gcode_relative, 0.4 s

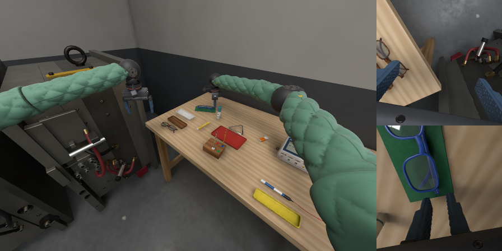R 1042 -310 841, -3 -12 -99, 96 -27 0, 22. L 761 195 987, 0 0 -100, 0 100 0, 110. Camera 152 -7 1346, 78 -7 -62, -9 -100 0

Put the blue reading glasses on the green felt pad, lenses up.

T1 G91 G1 X-5.0 Y-17.7 Z53.0 A0.0 B0.0 C0.0 S85.0
T2 G91 G1 X0.0 Y0.1 Z0.0
